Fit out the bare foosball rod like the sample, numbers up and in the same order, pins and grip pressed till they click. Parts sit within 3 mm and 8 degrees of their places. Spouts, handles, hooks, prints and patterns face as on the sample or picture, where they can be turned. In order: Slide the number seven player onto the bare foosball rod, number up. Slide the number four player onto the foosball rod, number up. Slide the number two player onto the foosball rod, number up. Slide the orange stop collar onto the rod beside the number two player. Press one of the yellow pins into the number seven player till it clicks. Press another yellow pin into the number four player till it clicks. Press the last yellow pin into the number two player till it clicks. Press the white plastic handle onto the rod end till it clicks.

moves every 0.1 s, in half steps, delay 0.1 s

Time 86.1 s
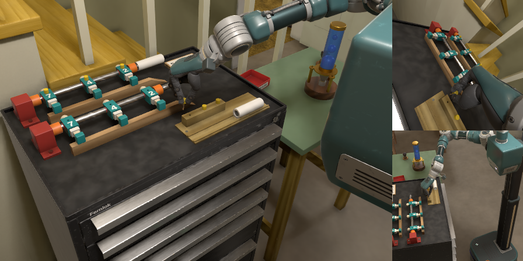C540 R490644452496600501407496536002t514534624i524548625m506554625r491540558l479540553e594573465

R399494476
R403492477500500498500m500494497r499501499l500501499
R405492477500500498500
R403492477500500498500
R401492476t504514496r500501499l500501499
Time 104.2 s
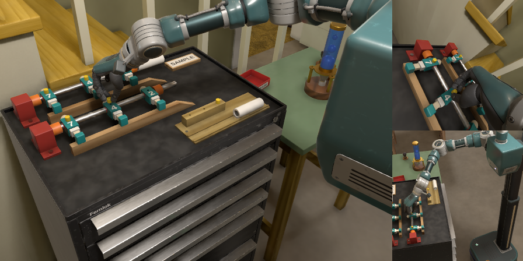C540 R444645456492600505407491536009t515535624i524559625m506559625r490542556l478542551e551577455

Rt500499500i500501500r500499502l500499503
Rt500499500r500499506
Rr500500505l501497504
Rt500499500i500501500m500501500r500500503l501498503
Rr500500502l501499503
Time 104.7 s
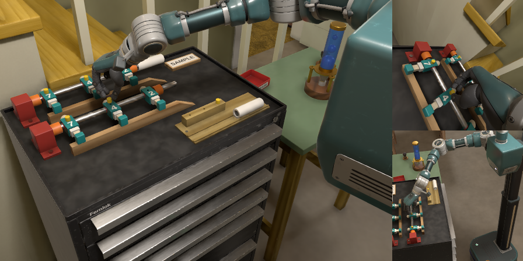C540 R444644456492600505407491536012t515534624i524560625m506560625r490541562l479539556e551576456

Rr500500502
Rr500500502l500500502
R503500496r500500502l500500502
Rr500500502
hold
R501498496r500499501
R499498496t500505500i500495500m500496500
R495496497
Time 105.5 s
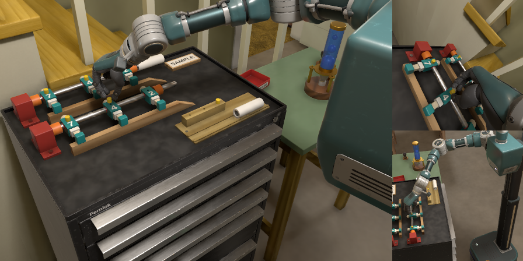C540 R445644456492600505407491536012t515533624i524561625m506561625r490541566l478539559e551576456

R492498498t500505500i500495500m500496500
Rt500505500i500494500m500496500
R500502498t500504500m500496500
R502504498t500504500i499496500m500496500
R502506498t500502499m499500500
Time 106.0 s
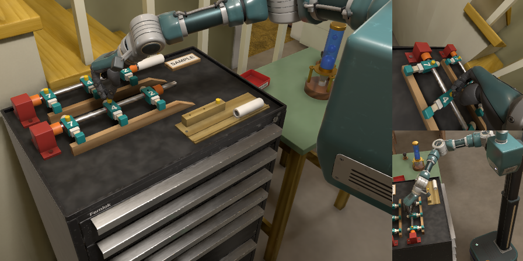C540 R443644456492600505407491536000t515541624i524553626m506555625r490540566l478539559e550576455

R503508496t500506498i499496499m500498499r500500499
R505516497t501511496i498493497m500496498r500500497l501501498
R505524497t502516494i498491496m500493497
R509536498t502515494r500500497l501501497e501514496
R511550496r500500497e499518496
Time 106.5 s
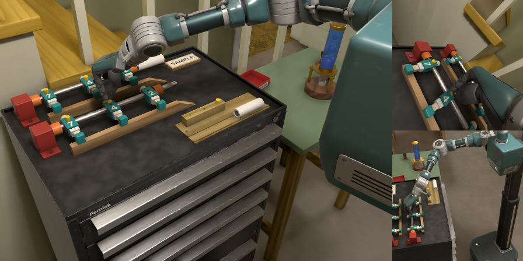C540 R444645456491599505407489536000t515544623i524550625m507554625r490540563l479540557e550577455

R509552496m499493497l500500498
R507542495r500500497l500500498
Rl500500498
Rr500501497l500501498
Rl500501498
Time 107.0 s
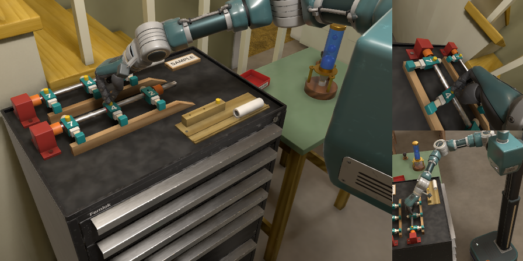C540 R445647456490599506408489536000t514548622i525551625m506553625r490540559l479540554e551578455

R500526498t502508497i497494497m500495497l500500499
R498506498t501496500i499503499m500503499r500500502l501499502
R498488498t501482502i500512500m501512500r500499504l500499504
R498474498t501477503i500515501m501514501l500499503
R513462496i500514500m501513501
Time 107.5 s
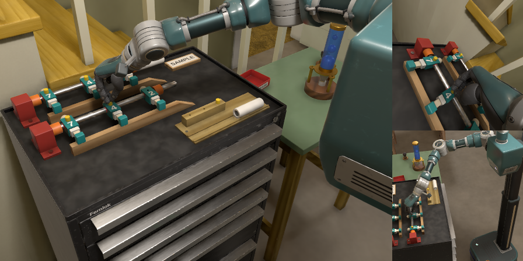C540 R445647456492600505407491536000t515544622i524555625m506556624r490540560l479540555e551578455

R541460498t500491501i499508500m500506501r500500502l500500502
R568472507498500500500i499503500r500500502e555476529
R587494513r500500502
R599508515498500498500r500500502l501500502
R603514514r500500502
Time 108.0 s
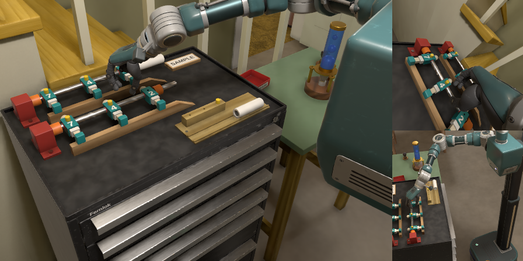C540 R457640458492600504407491536029t515525625i524569626m506569626r490540563l478540558e564573462

R601512514498498498500r500500502
R601512514
R601512514498500498500
R601512514e594486500
R601512516498500498500e589482495
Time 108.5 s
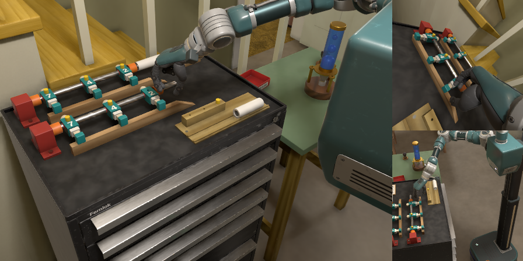C540 R485643463493600503407493536029t515525625i523569626m506569626r490540566l479540559e590572466

R601512516
R597512513498500498500
R587510511498500498500
R566514507
R538518503
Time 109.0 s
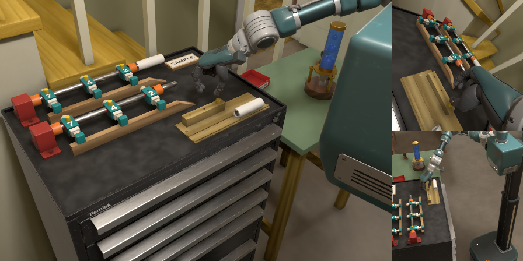C540 R514647468495600502407494536029t515525625i523569626m506569626r490540566l479540559e617568462

R516516501
R504508499
hold
hold
hold
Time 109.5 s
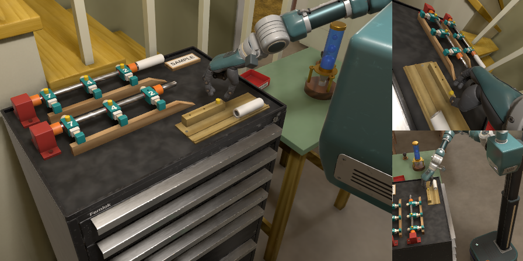C540 R517649468495600502407495536029t515525625i523569626m506569626r490540566l479540559e618568461

R498508498t500506500i500494500m500494500
R498520498
R499524496t500506500i500494500m500494500
R501522496500500498500t500505500i500494500m500494500
R501512496t500505500i500494500m500494500
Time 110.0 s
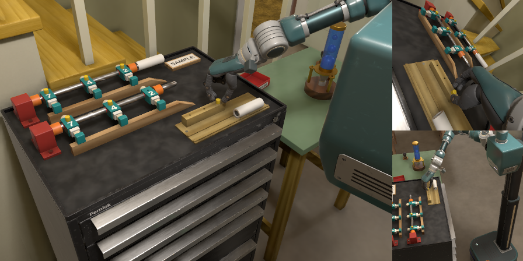C540 R517653468495600501407495536016t515531625i523562626m506563626r490540566l479540559e617570461

R501504496t500505500i500494500m500494500
Rt500505500i500494500m500494500
Rt499501499i500493499m500494499
Rt500504499i500497499m500498499
Rt500510497i499497498m500496497r500501498l500500499
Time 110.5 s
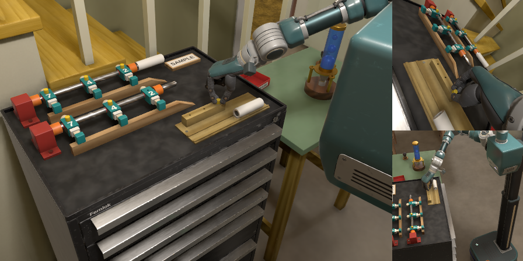C540 R517654469496600502407495536005t515534625i524554626m507555626r490540566l479540559e616570462

Rt501515495i498496498m499495497r500500497l500500497
Rt501515495i498495498m499494497
Ri499493498m499493497r500500497
Rr500500497l501501498
Rr500500497l501501498
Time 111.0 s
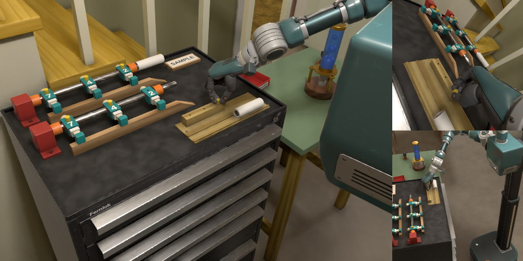C540 R517655468496600502407496536003t515537624i524555626m506556626r490540562l479540556e616570462

hold
Rr500500497l500500498
hold
R501492496
R501478496r499501498l500501498
R494460499
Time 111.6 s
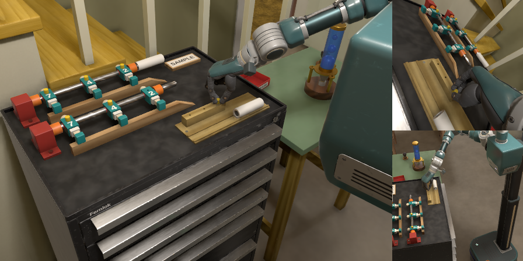C540 R517654468496600502407496536003t515537624i524554626m506556626r491540558l479540553e616570462

R482444500
R455446501i498494497r500502499e471486511
R420466504e435496520
R398484508e406502522
R393490507
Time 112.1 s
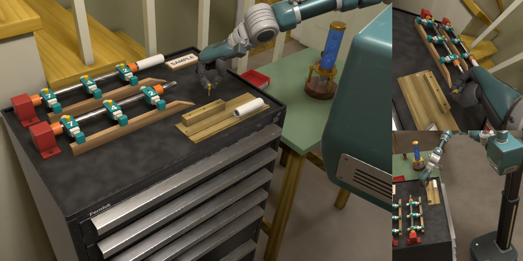C540 R508643470496600502407495536003t515537624i524554625m506556626r490542556l478541551e610567464

R395488508
R397488506
R403488507
R409490506
R430494504502500500500
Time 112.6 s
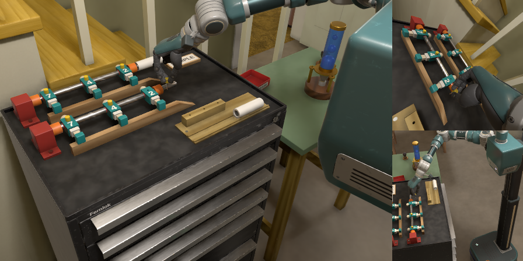C540 R479641473496600501407496536003t515537624i524554625m506556626r490542556l478541551e583569466

R457502502e453500493
R480506500
hold
R501500496
hold
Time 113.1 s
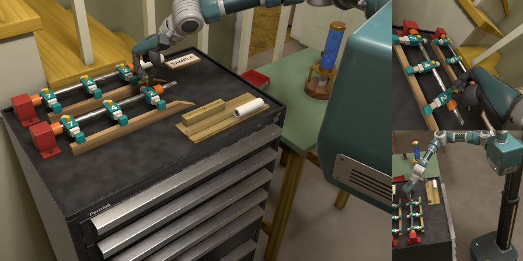C540 R467641474496600502407496536003t515537624i524554625m506556626r490542556l478541551e572569464

hold
R499504496m500492496r500501500
R501510496502500502500
R501512496
R501510496
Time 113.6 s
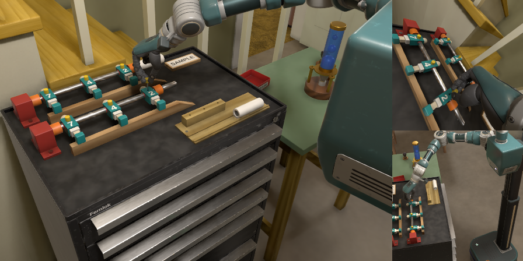C540 R467643474495600503407495536003t515537624i524554625m506556626r490543556l478541551e572570464

R501504496
hold
R501500496
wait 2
R501504496
R501512496
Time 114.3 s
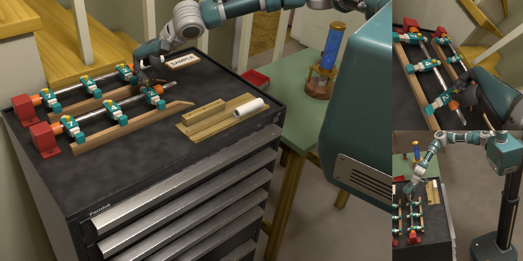C540 R467644474495600503407494536003t515537624i524554625m506556626r490543556l478541551e572572464

R503516496
R505520495
R505524497
R503524496
R501514496
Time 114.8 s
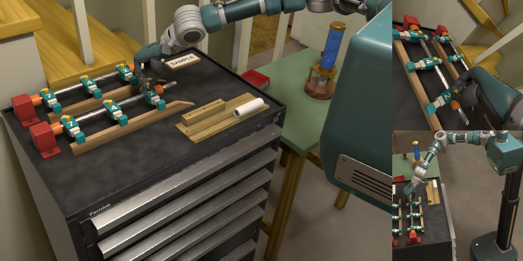C540 R468647474495600503407494536002t515537624i524554625m506555625r490543556l478541551e572573464

R503514495
hold
hold
R501506496t501507498i499497499m500496498
R499500496t500501500i500499500m500499500
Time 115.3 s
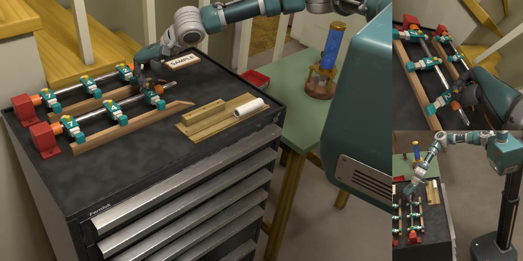C540 R467647474494600503407494536002t515537624i524554625m506555625r490543556l478541551e571573464

R499496496t500499500i500501500m500501500
R501492496t500499500i500502500m500502500
R503484496t500498500i500503500m500502500
R503478496t500498500i500503500m500503500
R503482495
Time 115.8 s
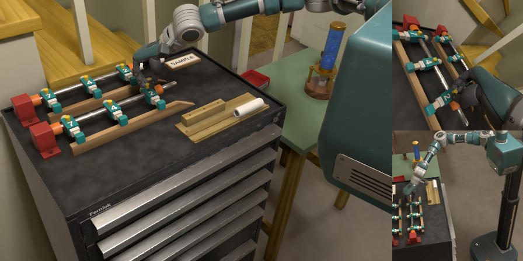C540 R467646474495600503407495536008t515534625i524556625m506558625r490543556l478541551e572573464

Ri500503500m500502500r500500503l500499503
Rr500500504
R500500498r500496505l501497504
Rt500504500i499497500m500497500r500497507l501498506
R498500498t500506500i499495500m500495500
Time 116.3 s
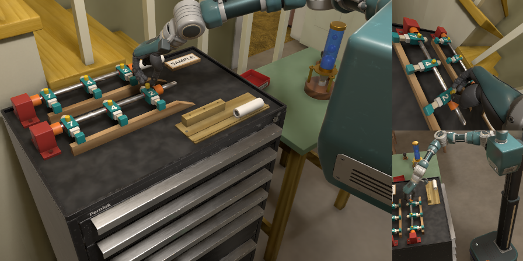C540 R467644474495600503407494536012t515533625i524560625m506560625r490542560l478540555e572572464

R496500499m500495500
R496500499t500505500i500495500m500494500
R498500498t500505500i500495500m500495500
R501502496t500502499i500498500m500499499
R501504496t500506498i499497499m500497498l500501499
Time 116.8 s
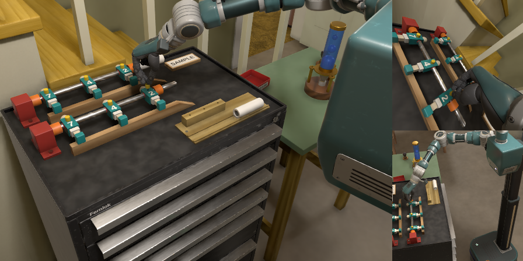C540 R467644474495600503407495536000t516541625i524553626m506553626r490540566l479539560e572572464

R501508496t501512496i499495498m500494497r500500498l500501498
R503512496t501517493i498492496m499491496r500500497l501500497
R505520495t502516494i498492497r500500497l501500497
R507530495r500500497
R509542496m500493497r500500497l500500498e496512497
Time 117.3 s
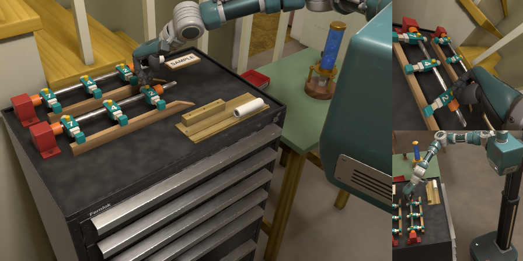C540 R467645474494600503407493536000t515547623i524552625m505550624r490540563l479539556e572573464

R511554498r500500497l500500498
R510556500r500500497l500501498
Rr500501497l500501498
Rt501509496l500501498
Rl500501498
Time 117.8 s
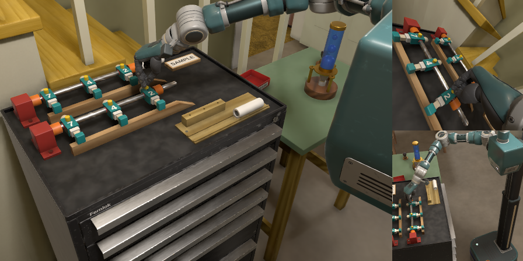C540 R468645473492600503407491536000t516550621i524554626m505551625r490540558l479540553e572573464

Rr499501499
Rl500501499
R506556501r500501499
R508558502r500501499
hold
Rr500502499
hold
hold
hold
hold
R506560501
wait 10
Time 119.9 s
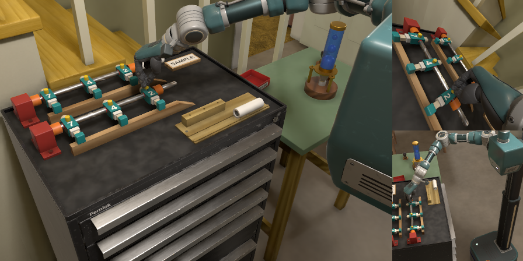C540 R468645473492600503407491536000t516550621i524554626m505550625r490543556l478542551e571573464

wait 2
R502530498t501507497i498491496m500495497r499499501
R498504498t500498501i499497498m500501499l501498502
R498492500t500487503i500505500m501508501r500498505l500499504
R502488498t499485502i500507500m501510501r500498509l500498505
R503490496t499485502
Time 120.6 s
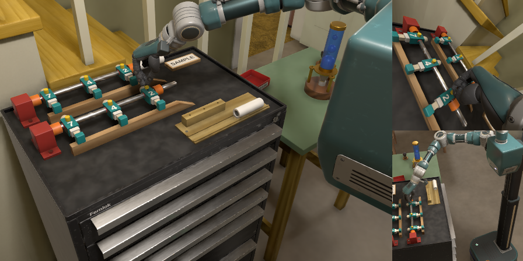C540 R467644474495600502407495536003t515540624i524558626m506557625r490541561l478540555e572572464

Rt499492501l500500502
R503496495t500498500r500500502l501500502
hold
Rl501500502
hold
hold
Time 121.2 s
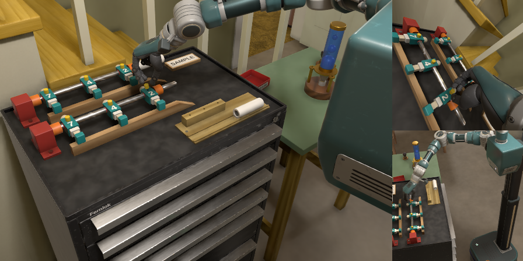C540 R467644474495600503407495536013t515533624i524560625m506561625r490540566l479539559e572572464

R501502496l500500501
hold
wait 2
R497498495t500504500i500495500m500495500
R495498495
Ri499494500m500495500
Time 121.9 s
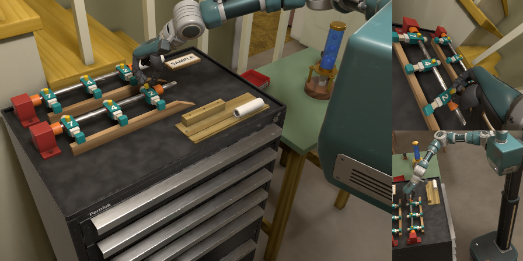C540 R467644474495600503407495536011t515534624i524560626m506560625r490540566l478539559e572572464

R499500496t500504500i499494500m500495500
R501502496i500495500m500495500
R501504496t500503501
R503508496t500504500
R505512497t500503500
